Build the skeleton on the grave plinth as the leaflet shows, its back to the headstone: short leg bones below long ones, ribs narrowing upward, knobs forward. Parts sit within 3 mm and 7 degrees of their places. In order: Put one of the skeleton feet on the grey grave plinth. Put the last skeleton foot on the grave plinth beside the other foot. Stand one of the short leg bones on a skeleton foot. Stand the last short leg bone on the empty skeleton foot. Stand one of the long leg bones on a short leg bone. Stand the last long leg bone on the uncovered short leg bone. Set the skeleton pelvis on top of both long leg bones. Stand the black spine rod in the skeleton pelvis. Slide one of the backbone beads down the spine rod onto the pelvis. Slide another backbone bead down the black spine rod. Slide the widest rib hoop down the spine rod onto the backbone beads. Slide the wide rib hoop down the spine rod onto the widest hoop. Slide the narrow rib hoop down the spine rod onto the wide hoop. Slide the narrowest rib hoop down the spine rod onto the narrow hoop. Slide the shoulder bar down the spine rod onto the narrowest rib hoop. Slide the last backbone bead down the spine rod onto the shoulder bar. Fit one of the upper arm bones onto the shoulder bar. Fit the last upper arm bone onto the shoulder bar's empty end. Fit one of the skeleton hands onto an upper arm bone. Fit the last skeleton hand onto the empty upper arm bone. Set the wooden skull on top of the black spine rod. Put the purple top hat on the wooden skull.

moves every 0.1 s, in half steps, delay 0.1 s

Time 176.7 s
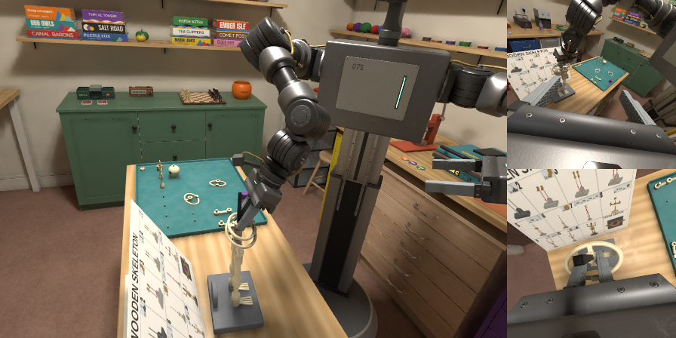C526 R500613399455588488476500597020e509516451 L594564386420528554556500583110e704540392

R500500500
hold
R500500500500500500510
R500500500500500500509
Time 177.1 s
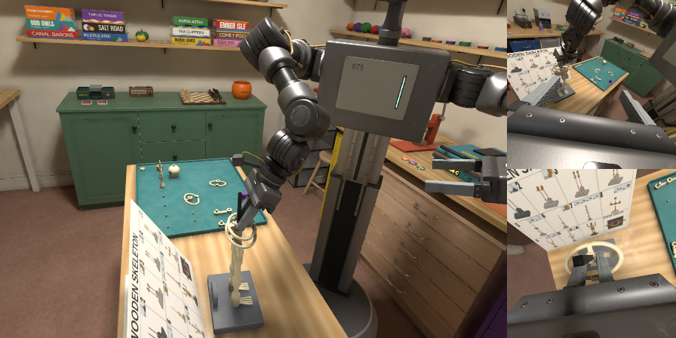C526 R500613399455588488476500597020e509516451 L594564386420528554556500583110e704539392

hold
hold
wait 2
R505488502
R516468506
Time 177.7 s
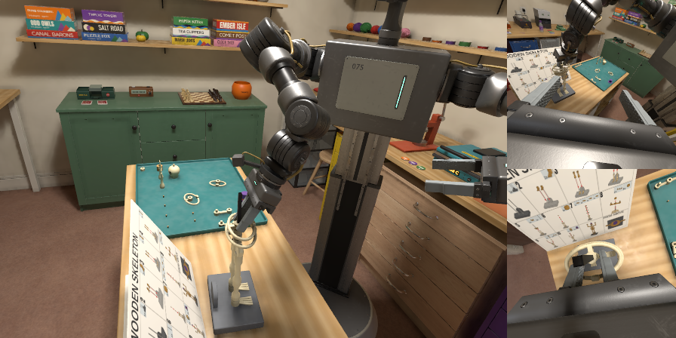C526 R500613399455588488476500597029e509516451 L594564386420528554556500583110e704539392

R529442511
R541418517
R525428537500498500500
R488468565500494500500
